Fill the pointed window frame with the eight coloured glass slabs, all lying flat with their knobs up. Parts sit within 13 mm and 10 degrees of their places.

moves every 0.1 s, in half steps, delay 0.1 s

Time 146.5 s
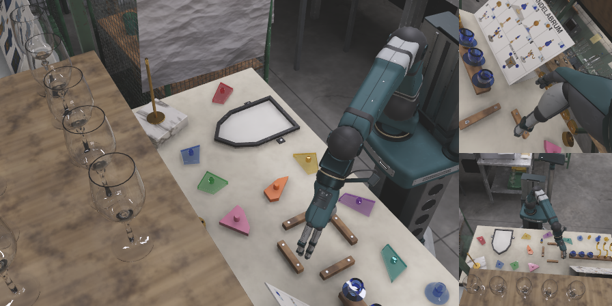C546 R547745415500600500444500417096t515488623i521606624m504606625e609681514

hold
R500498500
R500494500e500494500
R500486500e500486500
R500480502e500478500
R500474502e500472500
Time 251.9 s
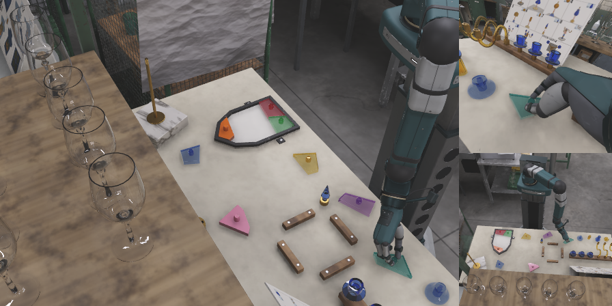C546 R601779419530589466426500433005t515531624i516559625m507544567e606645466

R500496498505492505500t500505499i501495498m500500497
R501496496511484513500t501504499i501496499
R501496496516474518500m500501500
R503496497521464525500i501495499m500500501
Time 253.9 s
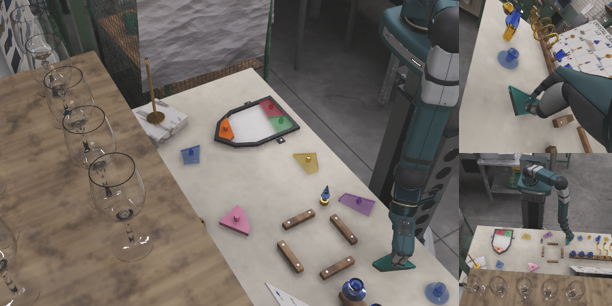C546 R601778418495600501482500402007t515530624i516560625m507544566e610639466

Rt500499500i500501500m500500499
Rt500497500i500503500m500500499
R498502502
hold
Rt500501500i499502500m500500502
Rt500506500i500496500m499500509
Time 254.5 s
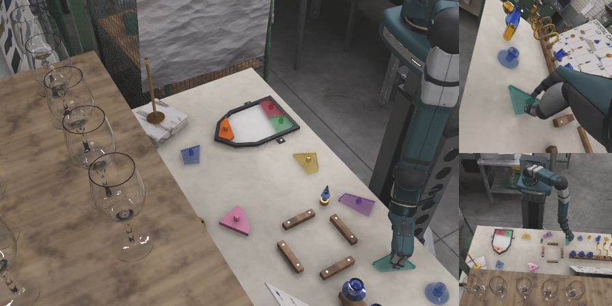C546 R601779418495600501482500402011t515528624i516563625m507544565e610640465

hold
Rt500505500
Rt500502499i500499499
R500500500t500506498i500495498m500500499
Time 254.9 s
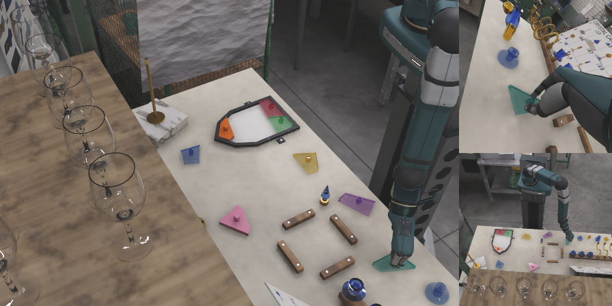C546 R601779418495600501482500402006t515531624i516560625m506544574e610640466

Rt501510497i501491497m500500497
Rt501511497i502489497
Rm500500497
Rm500500497
Rt501511497i501491497m500500497
Rm500500497
hold
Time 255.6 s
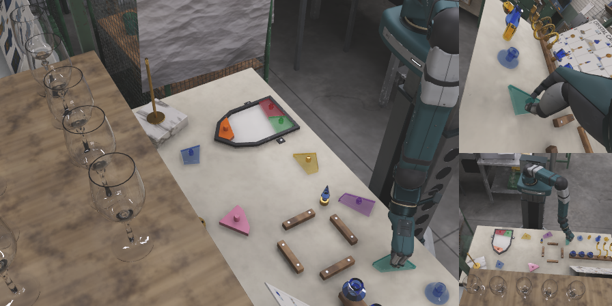C546 R601779418495600501482500402005t515532624i516560625m506544568e610640466

R500498500m500500497
R500496500
R500496500500502498500
R500496500499506496500m500500497
R498498502498514489500
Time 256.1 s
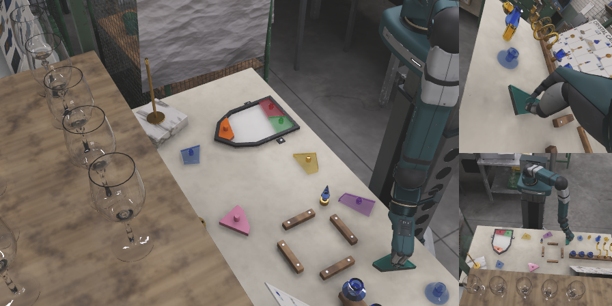C546 R601778418496600501481500402005t515532624i516560625m506544566e610639466

R496498501495524485500
R496498501493532478500
R495500503491536475500
R497500505491534477500
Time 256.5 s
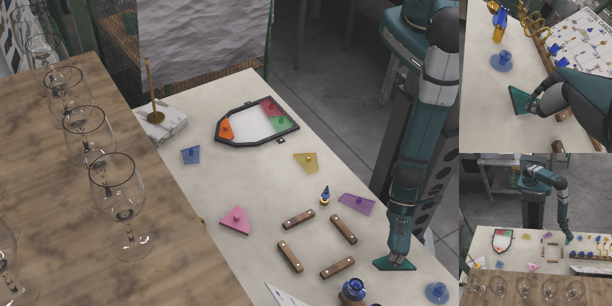C546 R601778418508600497463500407005t515532624i516560625m506544563e608640466

R497500503490528481500
R497500503492520488500
R498500502495512493500
R500494502
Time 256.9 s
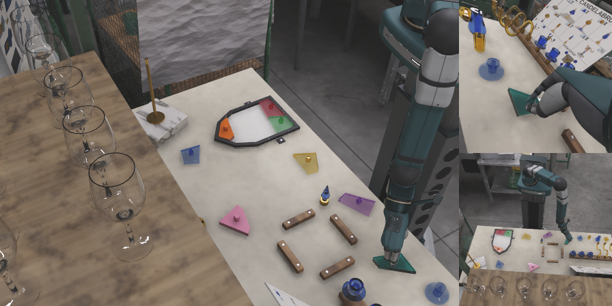C546 R601778419518598488447500415005t515532624i516560625m506544563e607641466

R500488502
R500478500
R497468503500502500500
R482454518500504500500
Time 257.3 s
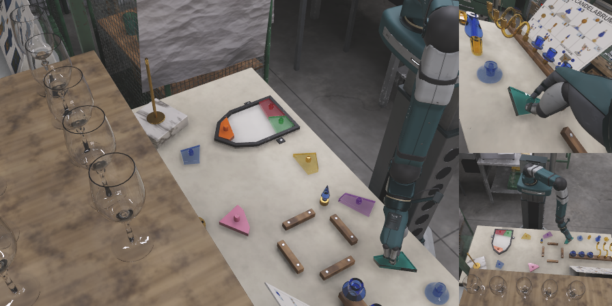C546 R601775419519597488446500416005t515532624i516560625m506544563e607637467

R459442538502508502500
R427450553502514502500
R396466563503520503500
R379480565505524503500
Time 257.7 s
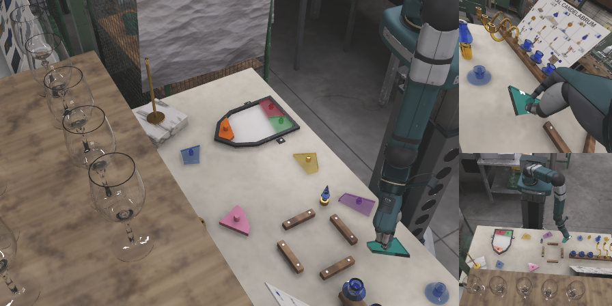C546 R590765427516598487439500421005t515532624i516560625m506544563e599627473

R373486562503524505500
R371488563503524505500
R369490565505526503500
R368490567505524503500
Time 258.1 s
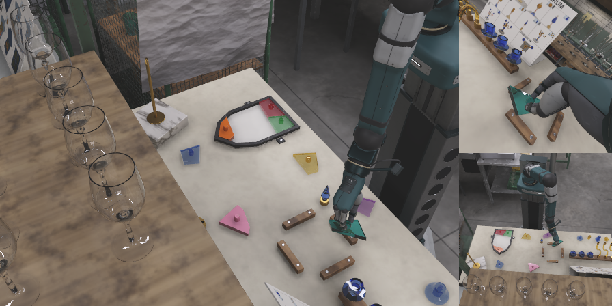C546 R565762440512598487426500432005t515532624i516560625m506544563e584624483

R371492572505524505500
R379494582505524505500
R385494591505524503500
R395496602505522503500
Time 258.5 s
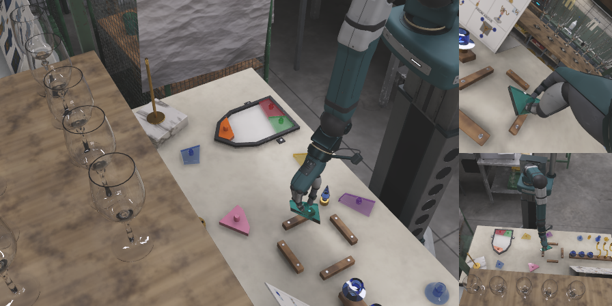C546 R540761455508599489416500446005t515532624i516560625m506544563e572623495

R406498610505522503500
R418500619505522503500
R429502626507522504500
R442504633507522504500
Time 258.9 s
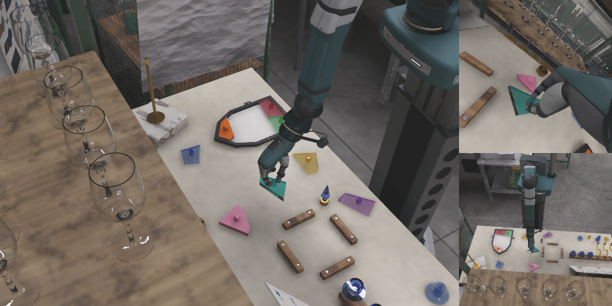C546 R522760477504600492408500460005t515532624i516560625m506544563e562623509

R451506637505522503500
R460506641505524503500
R468508643506524501500
R474508644506524501500
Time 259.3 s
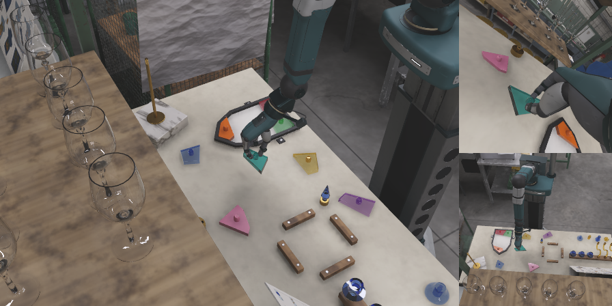C546 R512762504501600495403500476005t515532624i516560625m506544563e555623525

R474510644508524502500
R474512644508524502500
R473516639506524499500
R470520624504522499500
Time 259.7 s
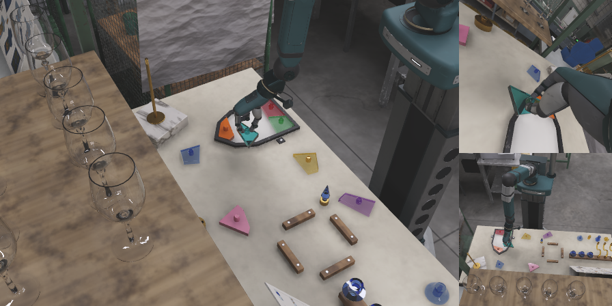C546 R507764532500600499400500493005t515532624i516560625m506544563e552625542

R471524602504518501500
R477524567504512501500
R483518539502506500500
R490510518
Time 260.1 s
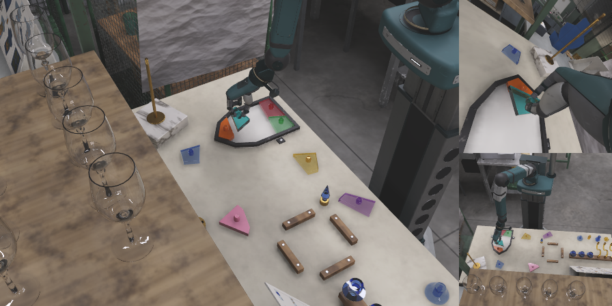C546 R502769550501600501400501504005t515532624i516560625m506544563e550630551

hold
hold
R500500502
hold
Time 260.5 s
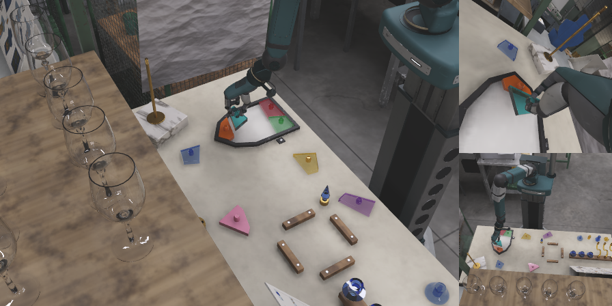C546 R501770552500600501400500505005t515532624i516560625m506544563e549631552

hold
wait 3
R500504498
R500508498
R500510498502498500500
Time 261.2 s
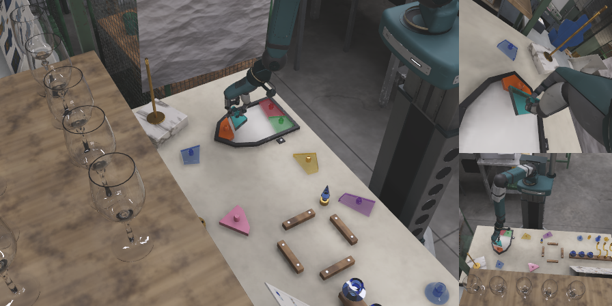C546 R501771551500600501400500505005t515532624i516560625m506544563e549632552

R500510500
R500512500502498500500
R500514500
R500514500
